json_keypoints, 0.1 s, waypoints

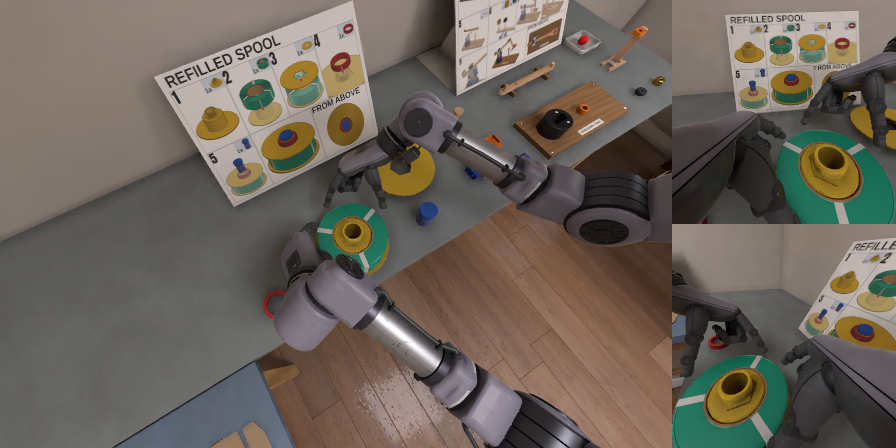R 654 -37 70, -23 47 -85, 91 41 -3, 76, tips 8 -18 120, 26 102 125, 5 43 69, -12 41 61, -27 38 55. L 643 76 63, -15 -51 -85, -97 24 3, 80, tips 7 21 118, 26 -105 124, 5 -43 69, -11 -41 61, -27 -38 55. Base. Camera 509 228 646, 23 -33 -92, -83 -56 -1
{"right": {"points": [682.4, -93.4, 172.2, 610.7, -56.9, 71.1, 697.8, -17.7, 68.6], "thumb": [7.6, -18.0, 119.8], "index": [25.6, 101.8, 125.3], "middle": [5.0, 43.3, 68.8], "ring": [-11.5, 41.3, 61.0], "little": [-27.2, 38.2, 55.3]}, "left": {"points": [660.7, 136.8, 165.1, 594.1, 88.0, 64.6, 691.3, 63.7, 62.0], "thumb": [6.7, 21.3, 118.2], "index": [25.8, -104.6, 124.4], "middle": [5.0, -43.3, 68.8], "ring": [-11.5, -40.9, 60.9], "little": [-27.2, -38.1, 55.0]}, "base": [0.0, 0.0, 0.000]}

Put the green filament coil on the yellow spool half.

{"right": {"points": [684.5, -88.8, 210.3, 617.0, -60.7, 103.7, 704.5, -21.1, 102.0], "thumb": [11.2, -15.5, 121.3], "index": [25.6, 103.9, 124.9], "middle": [5.0, 43.3, 71.8], "ring": [-11.5, 40.3, 63.5], "little": [-27.2, 38.2, 57.3]}, "left": {"points": [662.1, 142.7, 196.7, 596.1, 94.3, 96.6, 688.9, 69.9, 93.3], "thumb": [10.3, 17.0, 120.9], "index": [25.4, -104.4, 124.4], "middle": [5.0, -43.3, 71.3], "ring": [-11.5, -40.4, 63.4], "little": [-27.2, -38.1, 57.0]}, "base": [-0.7, 0.0, 0.000]}
